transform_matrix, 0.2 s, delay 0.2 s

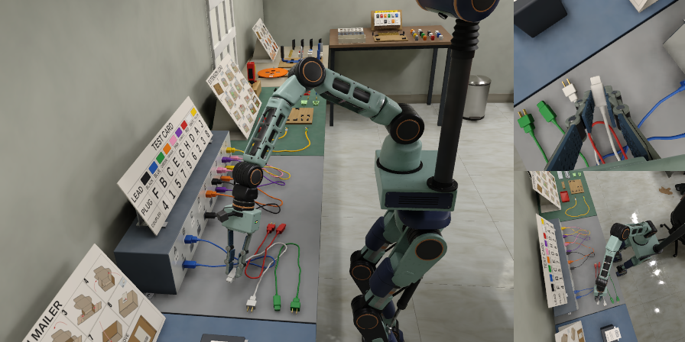R 530 404 91, 14 38 -91, 95 -32 2, 20. Base. Camera 260 1380 968, 16 -86 -48, -99 -15 -7
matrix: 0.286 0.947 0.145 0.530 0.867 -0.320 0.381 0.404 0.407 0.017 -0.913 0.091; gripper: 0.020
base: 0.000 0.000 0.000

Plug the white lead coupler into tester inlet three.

matrix: 0.647 0.696 0.312 0.562 0.634 -0.718 0.287 0.314 0.424 0.012 -0.906 0.137; gripper: 0.000
